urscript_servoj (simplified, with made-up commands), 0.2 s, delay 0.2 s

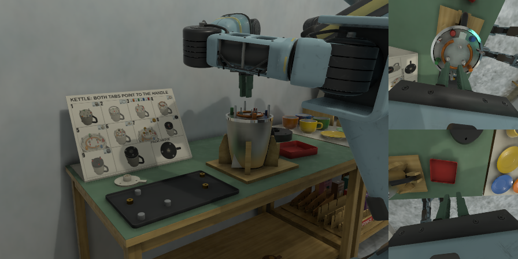R joints 130 69 -80 122 -73 106 -125, 393 -330 297, -1 0 -100, 1 -100 0, 16. L joints 124 14 -81 94 99 -100 -17, 465 10 269, -2 0 -100, -99 14 2, 18. Torso joints 403. Base. Camera -159 874 395, 69 -68 -23, -70 -71 0
right: servoj([2.2623, 1.2099, -1.3917, 2.1256, -1.2819, 1.8587, -2.1821])
right: rq_move(218)
left: servoj([2.1640, 0.2463, -1.4158, 1.6355, 1.7204, -1.7447, -0.2991])
left: rq_move(214)
set_torso([0.403])
set_base([0.000, 0.000, 0.0000])

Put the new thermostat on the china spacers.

right: servoj([2.2608, 1.2094, -1.3928, 2.1258, -1.2831, 1.8578, -2.1819])
left: servoj([2.1458, 0.4453, -1.4346, 1.6326, 1.6983, -1.7518, -0.4325])
left: rq_move(143)
